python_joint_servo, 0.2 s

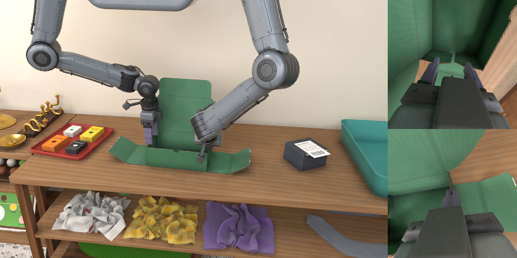R joints -29 25 -56 85 50 -8 29, 191 -171 926, 76 1 -65, 1 -100 0, 2. L joints -2 27 -67 100 -20 -72 -2, 168 58 947, 5 0 -100, -100 0 -5, 62. Torso joints 756. Base. Camera -966 -308 1544, 89 16 -43, 18 -98 1
right.servo_j([-0.503, 0.431, -0.972, 1.483, 0.865, -0.132, 0.505])
right.gripper.move(0.002)
left.servo_j([-0.032, 0.468, -1.162, 1.745, -0.345, -1.263, -0.034])
left.gripper.move(0.062)
torso.move(0.756)
base.move(0.000, 0.000, 0.000)

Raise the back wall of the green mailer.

right.servo_j([-0.501, 0.435, -0.970, 1.483, 0.853, -0.147, 0.507])
right.gripper.move(0.042)
left.servo_j([-0.080, 0.425, -1.049, 1.703, -0.464, -1.263, -0.022])
